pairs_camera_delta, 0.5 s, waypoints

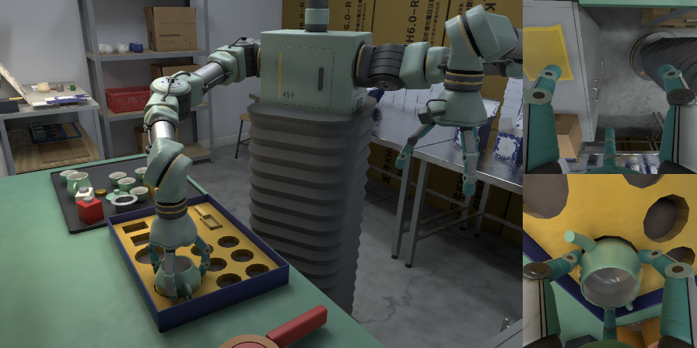R -173 213 840, -1 93 38, 87 19 -45, 87, tips 0 -51 146, 45 26 147, -45 26 147. L 343 -8 755, 0 93 38, -88 -18 43, 142, tips 0 82 147, 71 -41 147, -71 -41 147. Base. Camera 1456, 0 -93 -38

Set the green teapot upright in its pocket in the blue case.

R: position x=+0 y=+1 z=+1 rotation rx=+0.1 ry=+0.0 rz=-0.1 grip=+13 thumb thumb_x=+0 thumb_y=-7 thumb_z=+0 index index_x=+5 index_y=+3 index_z=+0 middle middle_x=-6 middle_y=+3 middle_z=+0 | L: position x=+0 y=+0 z=+0 rotation rx=-0.1 ry=+0.0 rz=-0.1 | base forward=+0 left=+0 turn_left=+0.0
